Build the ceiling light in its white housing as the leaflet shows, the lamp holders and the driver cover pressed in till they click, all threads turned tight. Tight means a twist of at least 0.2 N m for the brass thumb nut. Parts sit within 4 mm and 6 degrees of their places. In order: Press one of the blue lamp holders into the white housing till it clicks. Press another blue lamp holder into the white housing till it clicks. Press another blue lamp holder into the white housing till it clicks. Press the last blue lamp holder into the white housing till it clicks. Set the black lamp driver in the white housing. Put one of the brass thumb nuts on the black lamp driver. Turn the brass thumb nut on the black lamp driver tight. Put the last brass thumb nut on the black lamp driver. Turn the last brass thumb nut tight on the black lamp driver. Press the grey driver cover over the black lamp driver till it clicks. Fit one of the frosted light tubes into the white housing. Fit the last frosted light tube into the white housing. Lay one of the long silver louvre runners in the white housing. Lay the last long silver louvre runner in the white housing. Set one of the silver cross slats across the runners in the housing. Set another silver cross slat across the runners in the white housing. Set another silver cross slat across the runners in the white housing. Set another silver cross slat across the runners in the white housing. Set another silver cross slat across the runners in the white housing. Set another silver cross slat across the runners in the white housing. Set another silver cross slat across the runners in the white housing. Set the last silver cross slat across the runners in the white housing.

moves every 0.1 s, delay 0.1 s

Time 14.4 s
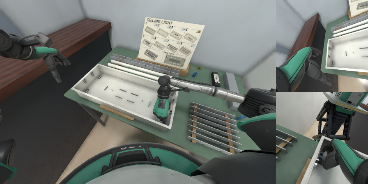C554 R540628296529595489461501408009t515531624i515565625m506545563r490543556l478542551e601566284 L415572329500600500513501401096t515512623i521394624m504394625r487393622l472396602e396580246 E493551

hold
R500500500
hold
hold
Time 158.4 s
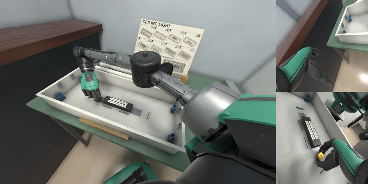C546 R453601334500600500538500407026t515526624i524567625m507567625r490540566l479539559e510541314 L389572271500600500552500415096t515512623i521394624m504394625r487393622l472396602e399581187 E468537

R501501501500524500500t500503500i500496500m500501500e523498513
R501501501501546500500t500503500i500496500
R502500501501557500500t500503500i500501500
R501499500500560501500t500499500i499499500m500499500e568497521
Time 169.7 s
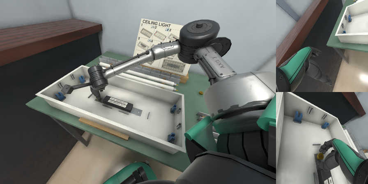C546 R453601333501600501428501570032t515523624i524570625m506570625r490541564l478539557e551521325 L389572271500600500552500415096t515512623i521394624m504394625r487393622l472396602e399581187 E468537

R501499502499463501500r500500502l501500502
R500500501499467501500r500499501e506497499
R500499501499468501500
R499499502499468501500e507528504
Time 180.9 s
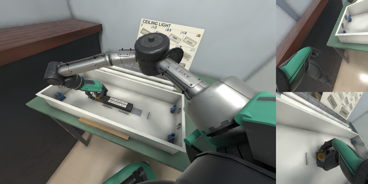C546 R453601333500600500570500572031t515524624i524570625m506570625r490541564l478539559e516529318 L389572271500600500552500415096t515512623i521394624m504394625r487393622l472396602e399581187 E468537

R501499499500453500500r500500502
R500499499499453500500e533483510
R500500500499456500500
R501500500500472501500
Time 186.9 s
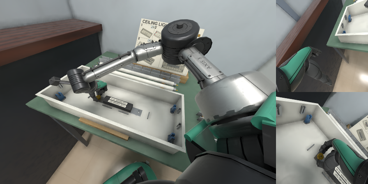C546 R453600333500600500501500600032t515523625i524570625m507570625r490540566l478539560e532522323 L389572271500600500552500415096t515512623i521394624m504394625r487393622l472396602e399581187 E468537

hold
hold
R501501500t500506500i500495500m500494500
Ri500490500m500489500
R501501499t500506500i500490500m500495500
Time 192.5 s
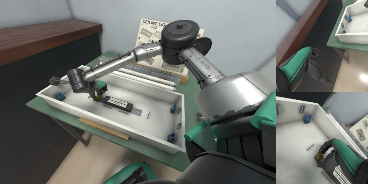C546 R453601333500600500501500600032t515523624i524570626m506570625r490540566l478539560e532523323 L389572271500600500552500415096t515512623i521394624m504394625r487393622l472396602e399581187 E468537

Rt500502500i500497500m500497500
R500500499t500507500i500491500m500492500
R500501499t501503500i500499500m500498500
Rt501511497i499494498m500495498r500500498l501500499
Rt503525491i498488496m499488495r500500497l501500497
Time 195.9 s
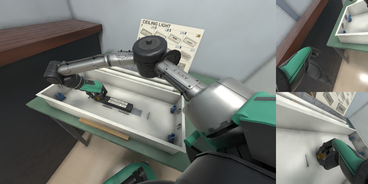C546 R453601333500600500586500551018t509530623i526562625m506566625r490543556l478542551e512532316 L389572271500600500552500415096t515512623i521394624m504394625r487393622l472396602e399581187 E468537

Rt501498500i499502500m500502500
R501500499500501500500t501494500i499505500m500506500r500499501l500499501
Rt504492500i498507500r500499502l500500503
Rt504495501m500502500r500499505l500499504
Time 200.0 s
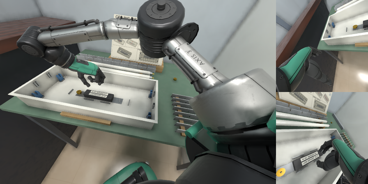C546 R453576333500600500587500550032t515523624i524570625m506570625r490540566l479539560e513514313 L389572271500600500552500415096t515512623i521394624m504394625r487393622l472396602e399581187 E468537

E531485
E550476
E553475
hold
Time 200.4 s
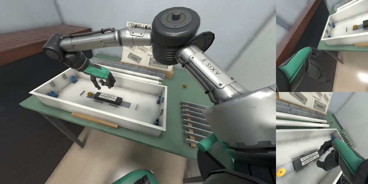C542 R470578338500600500593500536032t515523624i524570625m506570625r490540566l479539560e527515309 L398574287500600500538500408096t515512623i521394624m504394625r487393622l472396602e394582203 E477533

hold
hold
hold
hold
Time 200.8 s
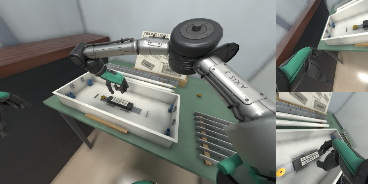C541 R478578340500600500595500530032t515523624i524570625m506570625r490540566l479539560e532516307 L402574293500600500532500405096t515512623i521394624m504394625r487393622l472396602e393583209 E481531

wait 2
R506499504500498500500t500497500i499503501m500503500
R514499510500495501500
R527498519500491502500
R537497526499488502500i500501500e537484502 Le500500500
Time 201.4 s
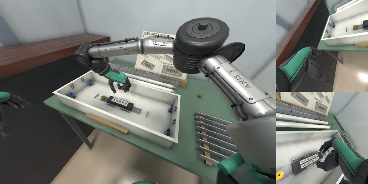C541 R483578344499600500593501537038t514520624i523573626m506573625r490540566l479539560e539515309 L402574293500600500532500405096t515512623i521394624m504394625r487393622l472396602e393583209 E481531

R544496529499487502500e543481499
R547496529499487502500e546488499
R549498527498487501500
R550498525498487500500
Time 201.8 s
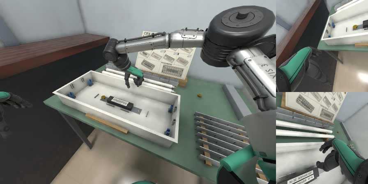C541 R502577356496600497584505554038t514520624i523573626m506573625r490540566l479539560e558510309 L402574293500600500532500405096t515512623i521394624m504394625r487393622l472396602e393583209 E481531

R552500522499487499500
R552500521499487499500
R552500519499487500500
R553501518499488500500
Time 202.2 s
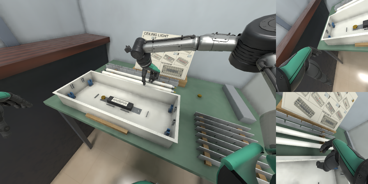C541 R524577365498600495573505569038t514520624i523573626m506573625r490540566l479539560e578512305 L402574293500600500532500405096t515512623i521394624m504394625r487393622l472396602e393583209 E481531

R554502516499488500500
R554503514499488500500
R554505512499487501500
R554505511500487501500e541522476
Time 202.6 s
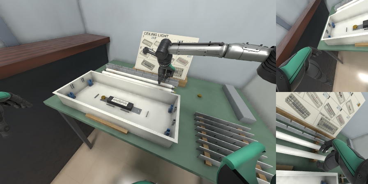C541 R546578372498600493559507580038t514520624i523573626m506573625r490540566l479539560e596518298 L402574293500600500532500405096t515512623i521394624m504394625r487393622l472396602e393583209 E481531

R555505509500487501500
R556506507500488501500
R555507505501488501500
R555508502501487501500
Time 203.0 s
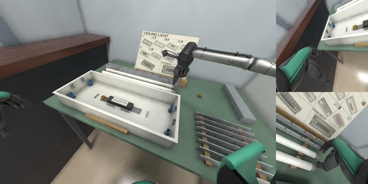C541 R569581375498600493543507590038t514520624i523573626m506573625r490540566l479539560e610527287 L402574293500600500532500405096t515512623i521394624m504394625r487393622l472396602e393583209 E481531

R555509500501487501500
R556509498502488501500
R555510496503489500500
R554510494503489500500
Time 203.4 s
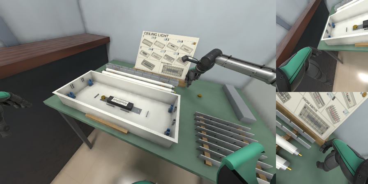C541 R593585375498600495526506596038t514520624i523573626m506573625r490540566l479539560e619535274 L402574293500600500532500405096t515512623i521394624m504394625r487393622l472396602e393583209 E481531

R553511493503489499500
R550513492504490499500
R539517492503492499500
R527519494502495500500e503509488
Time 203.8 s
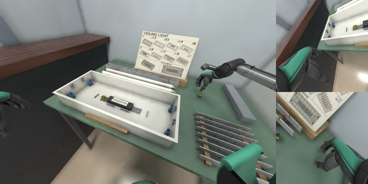C541 R613591372500600499513501599038t514520624i523573626m506573625r490540566l479539560e623540265 L402574293500600500532500405096t515512623i521394624m504394625r487393622l472396602e393583209 E481531

R514516497e501507494
R504511499501499500500
R500506500
hold
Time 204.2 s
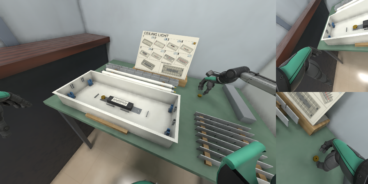C541 R616596371500600500510500600038t514520624i524573626m506573625r490540566l479539560e624542263 L402574293500600500532500405096t515512623i521394624m504394625r487393622l472396602e393583209 E481531

hold
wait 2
R499502500
R499506499
R499511498
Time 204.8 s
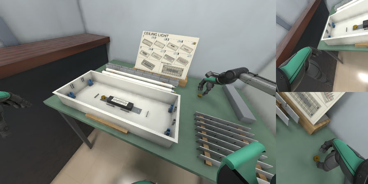C541 R616597371500600500510500599038t514520624i523573626m506573625r490540566l479539560e624542263 L402574293500600500532500405096t515512623i521394624m504394625r487393622l472396602e393583209 E481531

R500514498500501500500
R500515498
R500513498
R500509499
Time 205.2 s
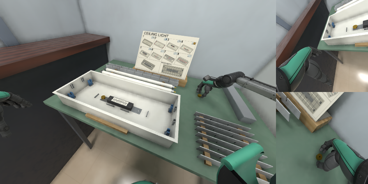C541 R616603371500600500511500599038t514520624i523573626m506573625r490540566l479539560e624542263 L402574293500600500532500405096t515512623i521394624m504394625r487393622l472396602e393583209 E481531

R499505500
hold
hold
hold
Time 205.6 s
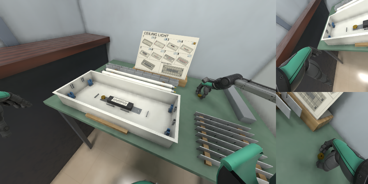C541 R616605371500600500511500599038t514520624i523573626m506573625r490540566l479539560e624542263 L402574293500600500532500405096t515512623i521394624m504394625r487393622l472396602e393583209 E481531

Rt501506500i500493500m500495500
Rt501512500i500488500m500489500
Rt501503500i500498500m500499500
Rt500508499i500496499m500496499r500500499l500501499
Rt500503500i500496500m500496500r500500501
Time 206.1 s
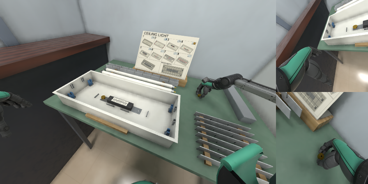C541 R616605371500600500511500599025t515528624i524566626m506568625r490540566l479539560e624542263 L402574293500600500532500405096t515512623i521394624m504394625r487393622l472396602e393583209 E481531

Ri500495500m500495500r500500501l500501500
Rt500501500i500499500m501500500l500500501
Rt501508497i499498498m500498498r500500498l500500499
Rt501515495i499495498m500495497r500500497l500500497
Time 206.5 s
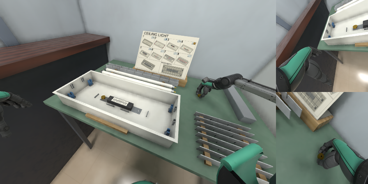C541 R616604371500600500511500599020t515530624i524563625m506566625r490540566l479540559e624542263 L402574293500600500532500405096t515512623i521394624m504394625r487393622l472396602e393583209 E481531

Rt501516495i499493498m500493497r500500497l501500497
R500498500t500509498i499495499m500494499r500500497l501501498
R500494500r500500497l501501498
R500487500m500494498r500500497l500500498
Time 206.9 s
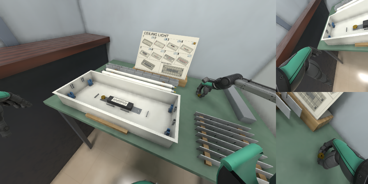C541 R616604371500600500511500599018t516531624i523563625m506565625r490540562l479540556e624542263 L402574293500600500532500405096t515512623i521394624m504394625r487393622l472396602e393583209 E481531

R499478500500499499500r500500497l500500498
R494471499499495499500
R487465498499490500500t500510497m500495498r500501497l500501498
R477466497498482500500
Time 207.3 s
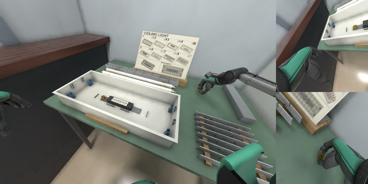C541 R613593370501600500504500600018t516531624i523563625m506565625r490540559l479541553e624542262 L402574293500600500532500405096t515512623i521394624m504394625r487393622l472396602e393583209 E481531

R468472495498474500500t501512497r500501498l500501498
R460479494497468500500t501514496i499494498m500494497r500501498l500501498
R457485492497465500500t501515495i499493498m499493497
R456489491498463500500r499501499
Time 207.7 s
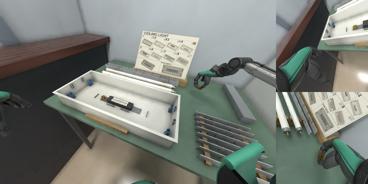C541 R598583367503600497462504592018t516532624i523563625m506565625r490541556l478542551e623540265 L402574293500600500532500405096t515512623i521394624m504394625r487393622l472396602e393583209 E481531

R456490489499463501500r499502499
R456491488499463501500
R457493487499463501500
R457494486499462501500
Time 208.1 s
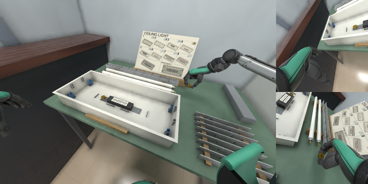C541 R580580362504600498420505560017t516532624i523563625m505565625r490543556l478542551e621536271 L402574293500600500532500405096t515512623i521394624m504394625r487393622l472396602e393583209 E481531

R458494485499462501500
R459495485499463500500e488486523
R460496485499463500500e485485524
R460496485499463501500e483486525
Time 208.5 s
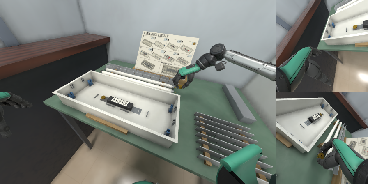C541 R563578356505600500401505510017t516532624i523563625m505565625r490543556l478542551e615531280 L402574294500600500532500405096t515512623i521394624m504394625r487393622l472396602e393583209 E481531

R461498484498463501500e481488526
R461498484499464501500e478489526
R462498484499464501500e475489526
R462499483499463501500t500513496m501492497e473489526
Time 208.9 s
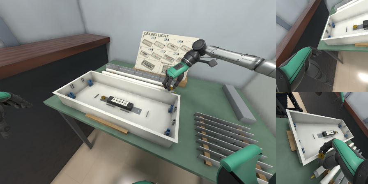C541 R547577349504600502409505458017t516532624i523563625m505565625r490543556l478542551e606526291 L402574293500600500532500405096t515512623i521394624m504394625r487393622l472396602e393583209 E481531

R463499484500463500500e470490525
R463500484500463500500e468492524
R463500484499464500500e466495523
R463501484499464501500e464495522
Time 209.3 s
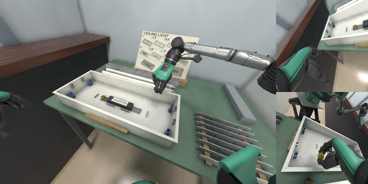C541 R531576342503600504444505417017t516532624i524563625m506565625r490543556l478542551e593522301 L402574293500600500532500405096t515512623i521394624m504394625r487393622l472396602e393582209 E481531

R464502484499463501500e462495520
R465503484499463501500e460495518
R465503484498464500500
R467505485497467500500
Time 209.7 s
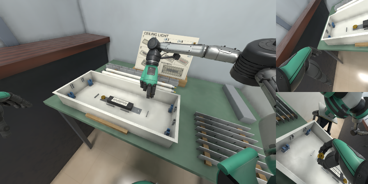C541 R516578336500600503494503400017t516532624i524563625m506565625r490543556l478542551e577521308 L402574293500600500532500405096t515512623i521394624m504394625r487393622l472396602e393583209 E481531

R472510487497471500500
R480517491498479500500
R489524494499488500500e485508504
R496529497500495500500e492509503
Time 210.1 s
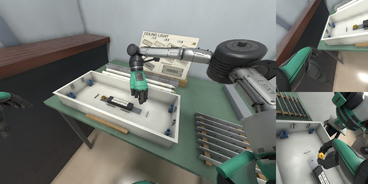C541 R507585332500600500526500403017t516532624i524563625m506565625r490543556l478542551e565524312 L402574293500600500532500405096t515512623i521394624m504394625r487393622l472396602e393583209 E481531

R500530499e496510502
R500525500
R500518500
R500510499
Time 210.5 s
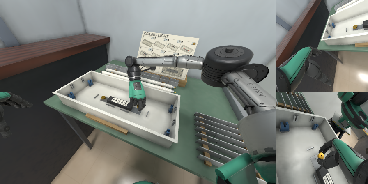C541 R507596332500600500527500404017t516532624i524563625m506565625r490543556l478542551e563529313 L402574293500600500532500405096t515512623i521394624m504394625r487393622l472396602e393583209 E481531

R501504500
hold
hold
hold
R500499499500499500500
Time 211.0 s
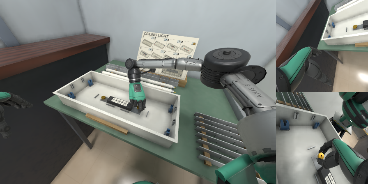C541 R507597332500600500527500404017t516532624i524563625m506565625r490543556l478542551e564529313 L402574293500600500532500405096t515512623i521394624m504394625r487393622l472396602e393583209 E481531

hold
hold
hold
R499500501
R499502501
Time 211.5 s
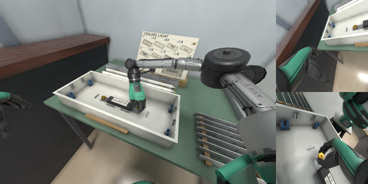C541 R507597332500600500527500404017t516532624i524563625m506565625r490543556l478542551e563529313 L402574293500600500532500405096t515512623i521394624m504394625r487393622l472396602e393583209 E481531

R499503502501500501500
R500505502
R500505501
R500506500
